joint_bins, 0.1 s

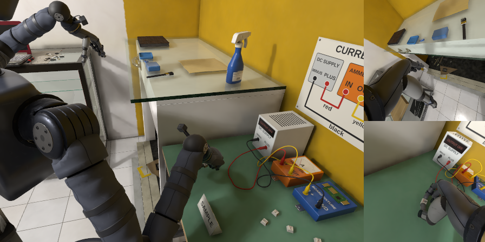R joints -14 36 24 124 35 -78 37, 433 -421 27, 13 23 -97, 86 -50 0, 6, tips 18 31 107, 18 60 108, 7 45 63, -10 43 56, -22 41 51. L joints 100 49 -68 108 74 -97 54, 538 206 338, 0 0 -100, -100 0 0, 96, tips 15 12 123, 21 -106 124, 4 -106 125, -13 -107 122, -28 -104 102. Torso joints 703. Camera -150 -615 599, 76 39 -52, 47 -88 2

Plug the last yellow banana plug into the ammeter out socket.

130 121 124 134 108 118 147 0 128 128 128 128 128 128 128 128 128 128 128 128 128 128 128 128 128 128 128 128 128 128 255 128 128 128 128 128 128 128 128 128 128 128 128 128 128 128 128
